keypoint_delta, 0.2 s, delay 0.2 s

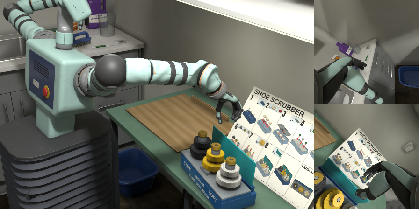R 245 595 1088, 6 100 -5, 92 -4 40, 39, tips 13 14 104, 18 65 105, 4 65 105. L -369 519 1930, 0 100 0, -19 0 -98, 81, tips 13 10 103, 18 -89 104, 3 -90 105. Base. Camera 862, 1 45 89, 100 -2 0

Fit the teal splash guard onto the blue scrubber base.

R478480489495500499503501503t500500500m500500500 L500500500500500500500500500 B500500500
